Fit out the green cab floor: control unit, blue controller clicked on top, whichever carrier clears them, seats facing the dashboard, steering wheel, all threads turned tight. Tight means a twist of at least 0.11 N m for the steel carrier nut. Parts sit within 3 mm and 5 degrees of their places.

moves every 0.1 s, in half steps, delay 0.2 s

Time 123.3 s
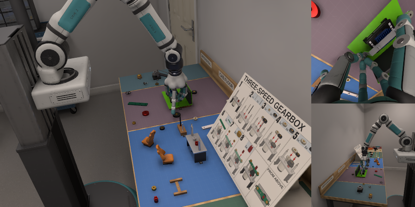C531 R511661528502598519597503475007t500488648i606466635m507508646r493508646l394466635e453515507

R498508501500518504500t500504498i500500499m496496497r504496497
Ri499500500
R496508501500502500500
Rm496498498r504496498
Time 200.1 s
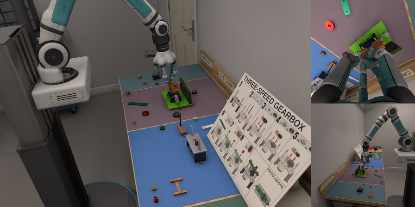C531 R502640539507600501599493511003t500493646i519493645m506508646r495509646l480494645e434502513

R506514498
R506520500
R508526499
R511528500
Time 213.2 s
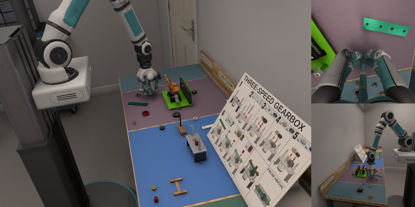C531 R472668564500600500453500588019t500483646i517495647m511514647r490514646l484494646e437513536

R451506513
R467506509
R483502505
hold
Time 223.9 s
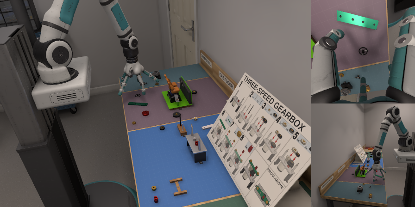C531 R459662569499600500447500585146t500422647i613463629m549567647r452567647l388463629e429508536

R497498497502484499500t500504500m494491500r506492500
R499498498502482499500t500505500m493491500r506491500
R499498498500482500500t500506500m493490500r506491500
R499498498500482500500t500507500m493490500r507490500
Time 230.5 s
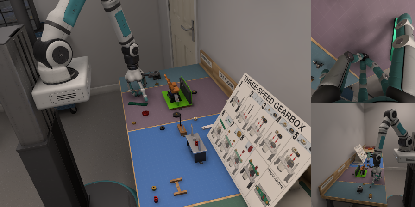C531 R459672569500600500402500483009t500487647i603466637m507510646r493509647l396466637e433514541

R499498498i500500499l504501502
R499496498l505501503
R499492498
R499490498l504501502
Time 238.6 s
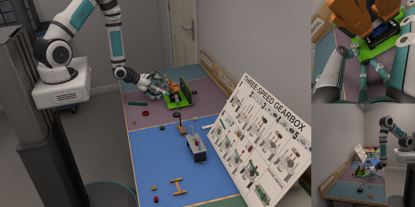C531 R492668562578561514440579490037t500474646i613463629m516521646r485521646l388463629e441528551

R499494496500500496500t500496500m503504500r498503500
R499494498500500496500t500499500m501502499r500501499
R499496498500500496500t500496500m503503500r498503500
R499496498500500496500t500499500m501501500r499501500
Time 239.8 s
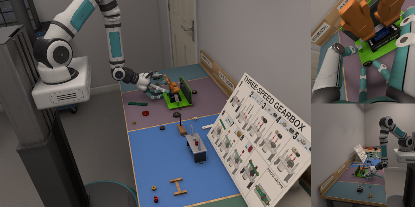C531 R493665563583554515447584491058t500463647i613463629m522530647r479530647l388463629e441530552

Rt500492500m506507500r495506500
Rm504505500
Rm502502500
hold
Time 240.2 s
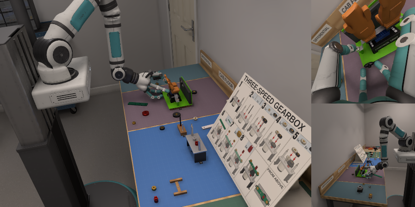C531 R494665563583553515448585491071t500456647i613463629m526536647r475535647l388463629e441530552

hold
R496498500498504507500t500502500m499498500r501499500
R492498501498508511500t500503499m498497499r502498499
R488498502498510516500t500514496i496501503m493490497r508490497l503501503
R487500501497512520500t500502500i501500500m498498500r502498500l499500500
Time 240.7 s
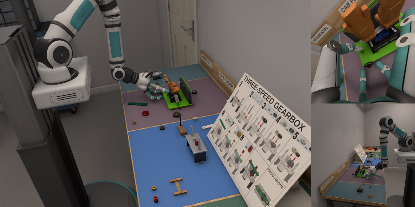C531 R493665563581557512444582492072t500456646i613463629m526536647r474536647l388463629e439528552

R489500500498514522500t500502501m498497501r502497501
R492500501499516524500t500500502m499499501r501498501
R493500503499516524500m498497501r502497501
R494500502499518526500t500504500m497496500r503496500
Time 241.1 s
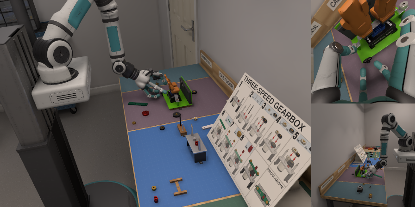C531 R491666563574568505433574496063t500461646i612464630m523532646r477532646l388464630e436522549

R496500501501516525500t500504500m497496500r503496500
R497500503501516525500t500504500m497496500r503496500
R498500501501514523500t500504500m497496500r503496500
R499502503502514521500t500504500m497496500r503496500
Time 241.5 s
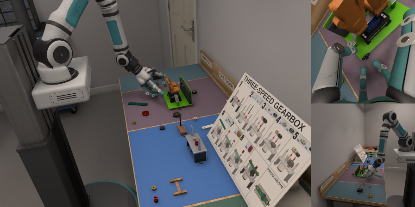C531 R489667564558581496419558506051t500466646i613464629m520527647r481526646l388464630e434518545

R502502499503512518500t500504500m497496500r503496500
R502502499503510514500t500504500m497496500
R500504500501506508500t500502499m499498499r501498499
R497508499t500510496i497501503m494492496r506492496l501500501
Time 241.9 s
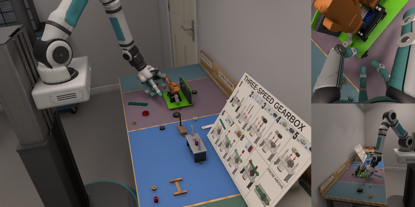C531 R489668564547588493413547514042t500471646i613464629m517523647r484523647l388464631e436517543

R499508498t500500501i500499500m499499500r500499500l499499499
R499504496t500501500i500500501m499499500r501499500
R494502496t500509496i497501503m495493496r505493496l501500501
R487500494t500500501i500500499m500501500r500501500l499500499
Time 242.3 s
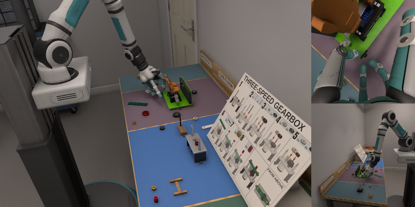C531 R489669565544589492412545516033t500475646i613463629m514519646r486519645l388463630e437518543

R485498495t500498502m502503502r498503502
R485498495
R483498494i504499496l498499498
R479496495i504499496
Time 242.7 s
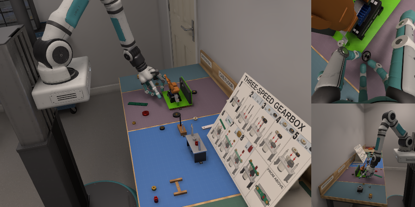C531 R487670564544589492412545516032t500476646i609464632m514519646r486519646l389464631e436518544

R481492495
R485490495l499500499
hold
R495496498
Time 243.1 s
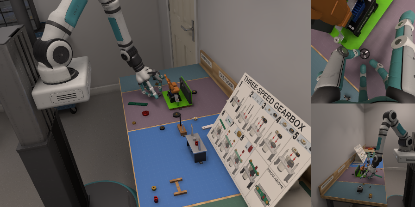C531 R484669564545589492412545516036t500474647i609464632m515521647r485521647l387463629e434516544

hold
Rl498499498
hold
hold
R500498496500496496500t500497500m502502500r498502500l499500499
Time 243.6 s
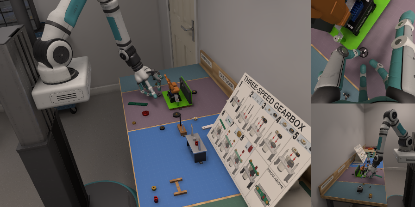C531 R483668563544589492412545516036t500474647i609464632m515521647r485521647l389464631e433516544

R502496495499494492500t500499500m501501500r499501500
R503496492499492487500t500496500m503503500r497503500
R503496492499490486500t500499500m501501500r499501500
R502496493499490486500t500496500m502503500r498503500
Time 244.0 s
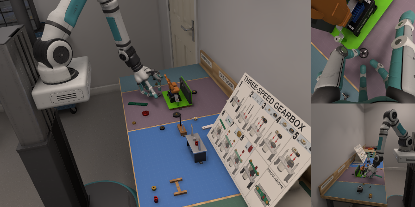C531 R483668563548587493414549513039t500473647i609464632m516522647r484522647l388464630e433516544

R504494494500490483500t500499500m500501500r500501500l498499498
R503494492499488481500t500496500m502503500r498504500
R503494492499488481500t500499500m501501500r499501500
R503494492501488480500t500496500m503503500r497503500l499500499
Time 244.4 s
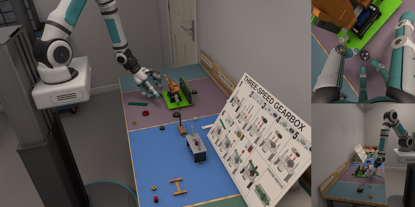C531 R485667562559581496419559506045t500470647i609464632m518524647r482524647l389464630e433517546

R505494492501488480500t500499500m501501500r499501500
R506494493502488482500t500496500m502503500r498503500
R507494495500488483500t500499500m500501500r500501500
R506494498500490483500t500496500m502503500r498503500
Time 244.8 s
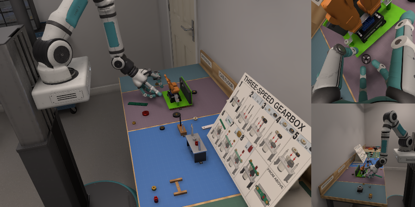C531 R486666561570572502428570498051t500467647i609464632m520527647r480527647l388464630e434520549

R506494500502492484500t500494500m504506500r496505500
R506494500501492487500t500491500m506508500r494508500l498499498
R506498500502494489500t500491500m506508500r494508500
R511500500502496493500
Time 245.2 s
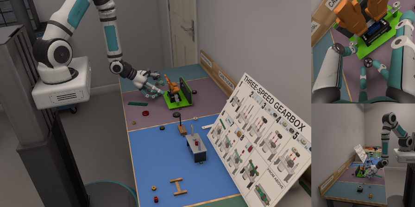C531 R488665561577563508437577494060t500462647i609464632m522531647r478530647l389464631e436524551

R515502501l499500499
R515500501
R510500498
R504498499
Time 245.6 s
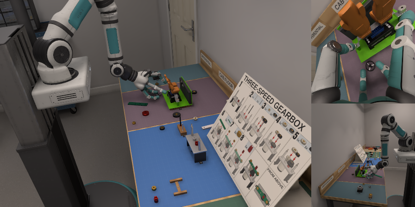C531 R491665562579560510440580493076t500454647i609464632m527537647r473537647l388463629e438526551

hold
Rl498499498
hold
hold
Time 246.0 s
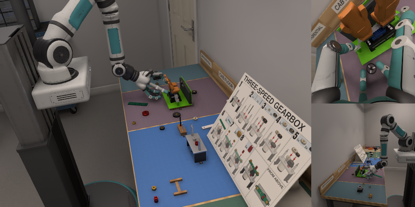C531 R492665562579560510440580493076t500454647i609464632m527537647r473537647l389464631e438526551

R497500497t500501500m499499500r501499500l499500499
R494502496t500504499i502499498m497497499r503497499l501501501
R492502497t500502500i503499497m499498500r501498500l500501500
R495502498t500505500m497496500r503496500l499500499
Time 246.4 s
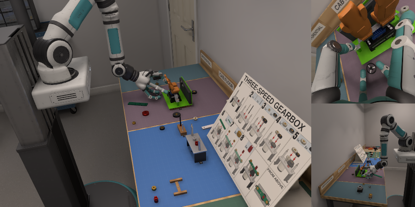C531 R492665562579560510440580493074t500455647i609464632m526537647r474536647l388464630e438526551

R497500497t500502500i503499497m499498500r501498500l498499498
Rt500504499i501500499m498497499r502497499l500499500
Rt500502500i504499496m499498500r501498500l498499497
Rt500504500i504499496m497496500r503496500
Rt500504500
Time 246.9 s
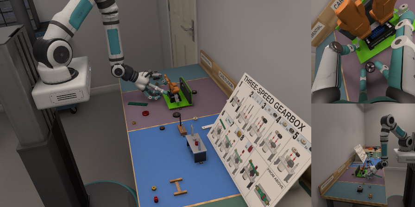C531 R491666562579560510440580493066t500460646i608465633m524533646r476533646l390464632e438526552

Rt500501500m499499500r501499500
Rt500503499i502499498m498497499r502498499l498499498
Rt500503499i500500499r502498499l499500500
Ri499500501l501500500
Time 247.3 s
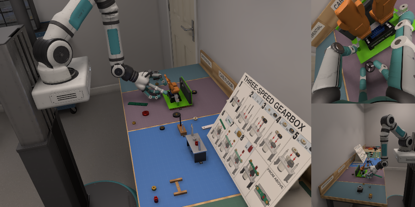C531 R491666562579560510440580493060t500463646i609465633m523530647r477530647l391465633e438526552

Rl501500501
Rl503501502
Ri500500499m498499500r502499500l505502504
Ri499500500l503501502
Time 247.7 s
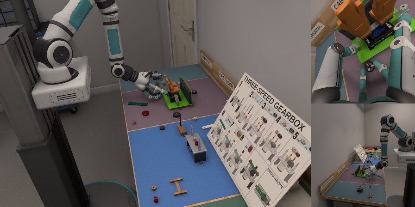C531 R491666562579560510440580493056t500466645i607465635m522529646r478529646l392465634e438526551

Rl503501502
Rt500501500i496501503r502498499l502501502
R497498499
R494496500
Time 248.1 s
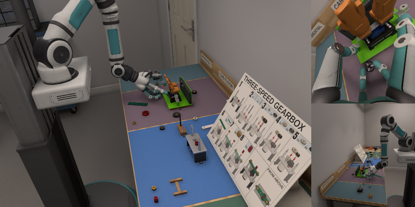C531 R491666562579560510440580493055t500466645i606465635m522528646r478529646l397466637e438526552

R486494501m498499499l500500499
R479496502t500498501i510497492m499501500r501501501l492497494
R471498507
R463498510m498501501r502502501l490497492
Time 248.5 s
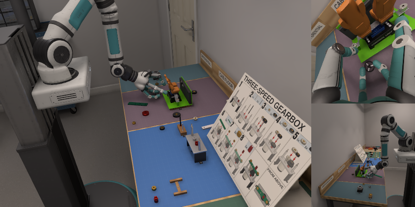C531 R489665562579560510440580493054t500466645i604466637m522528646r478528646l397467637e436526553

R459498510
R458498508l497499497
R464498507r503500500
R471498507m497499499
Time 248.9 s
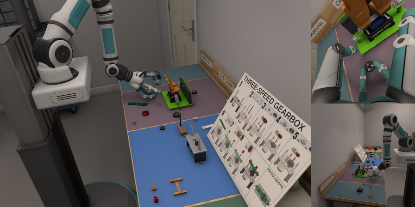C531 R482665565579560510440580493057t500465646i612463630m522529647r478530647l387464629e430526557

R480500504r503499499
R487502501
hold
R497500499r502499499
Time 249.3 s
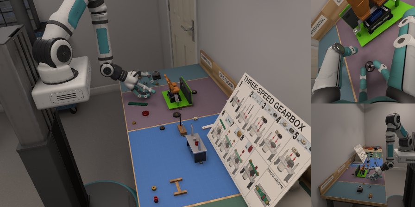C531 R476666566579560510440580493056t500465646i612463630m522529647r478530647l387463629e426526560

hold
hold
hold
R500496500t500498500m499502499r500502500
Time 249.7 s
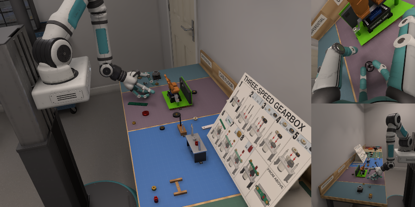C531 R476666566579560510440580493054t500465646i612463630m521528647r480528646l387463629e426526560

R502494499m500503499
R504490499t500495500m502506499r497505500
R503488497501500502500t500498500m502504500r498503500
R499486498505504507500t500496500m504504501r496504500
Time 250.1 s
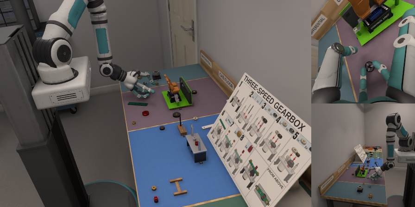C531 R476665567579560510440580493058t500463646i612463630m521531646r479530646l387463629e426525559

R497486497510508513500t500494500m505504501r495505500
R497486497512512519500t500490500m506506500r494507500
R497486497513514523500t500489500m507508500r493509500
R497488499512516525500t500491500m506507500
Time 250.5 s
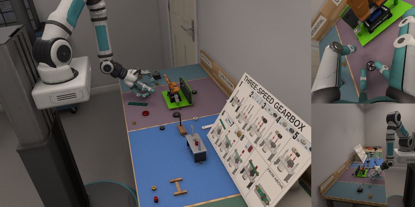C531 R476663566575565510435576499070t500457646i612463630m525535646r475535646l387463629e426519553

R497488499509518529500
R496490500507520529500
R496490500506522528500
R495492498505526528500
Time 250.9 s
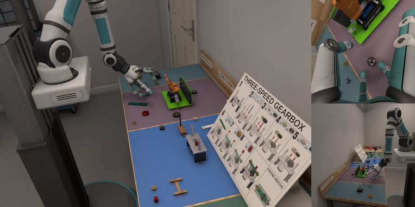C531 R475661566562578507422561514089t500447646i612463630m531542646r469542646l387463629e425511544

R495492498505526530500
R497494499504524526500
R497496499502522523500
R496498500504520520500
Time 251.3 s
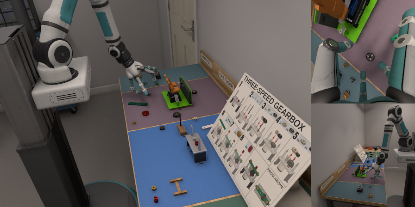C531 R474660566545589500415543531090t500447646i612463630m531543646r469543646l387463629e425508538

R497498497504520520500
R496498495504520520500
R497498497504522520500
R495500498504522520500
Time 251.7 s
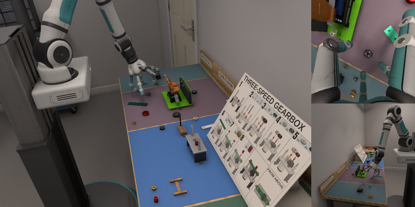C531 R473660566529596497416527547090t500447646i612463630m531543646r469543646l387463629e427507536

R495500498504522522500
R495500498506522521500
R497502497507522523500
R497502497506520521500
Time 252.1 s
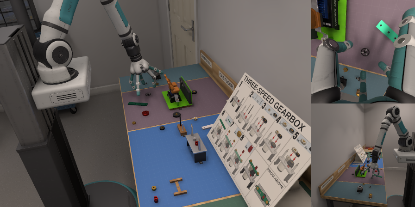C531 R472660566515599496421515559090t500447646i612463630m531543646r469543646l387463629e430508534

R497502499507518519500
R496500500504510511500
R497500497502504506500
hold
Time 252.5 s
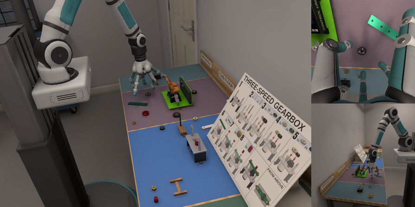C531 R471661567501600500429501570090t500447646i612463630m531543646r469543646l387463629e433509533

hold
hold
Rt500496501i498501501m502503501r497503501l502501502
Rt500485503i490503508m508512503r491512503l510503508
Rt500473502i481506513m516522502r484522502l520506514
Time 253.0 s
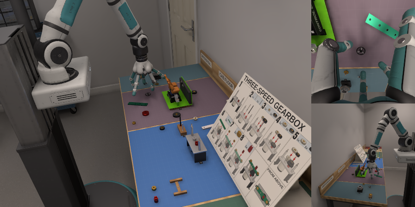C531 R471661567499600500429500571091t500446647i612464630m532543647r469543646l387463629e434509533

Rt500470499i477507514m519526499r481526499l524508515
Ri481506510m514520497r486520497l519506511
Rt500488498
hold
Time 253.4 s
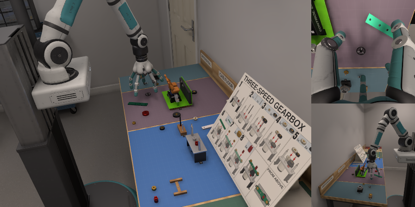C531 R471661567499600500429500571154t500415648i590470644m550569648r450569648l410471644e434509533

Ri499501501
hold
Rt500506500i496502501m498497500r502497500l503501500
Rt500509499i492502500m496494500r504494500l506502500
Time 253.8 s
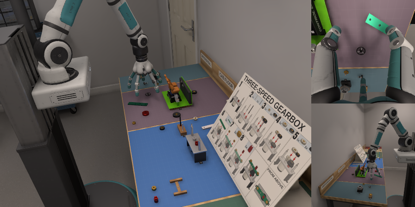C531 R471661567499600500429500571158t500410647i586472646m552572646r447573646l414472646e434509533

R499498498500502500500t500511499i489503500m495492500r506492500l509503500
R499498498500504500500t500509500i490503500m494492500r506492500l510503500
Rt500507500i490503500m494492500r506491500l510503500
R499498498502502499500t500506500i490503500m493491500r506491500l510503500
R499498498502504499500t500505500i489504500m493491500r507491500l511504500
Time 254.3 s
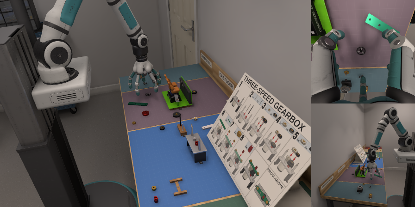C531 R471661567499600500431500572137t500424647i573476647m545562647r455562647l426476647e434510533

R499498496500504500500t500505500i489504500m493491500r507491500l511504500
R499498496t500506500i489504500m493491500r507491500l511504500
R499498498500502500500t500507500i489504500m493490500r507490500l511503500
R499498498500504500500t500508500i489504500m493490500r507490500l511503500
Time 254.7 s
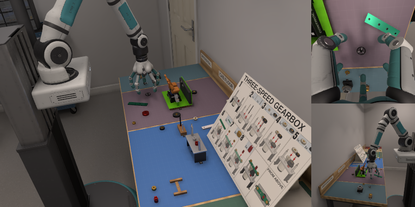C531 R471661566499600500432499574118t500430647i562480647m538553647r462553647l437480647e434509533

R499498498500504500500t500509500i489504500m493490500r507490500l511504500
Rt500509500i489503500m493490500r507490500l511504500
R499498498500502500500t500509500i488503500m493490500r507490500l511504500
R499498498500504500500t500509500i488503500m493490500r507490500l512504500
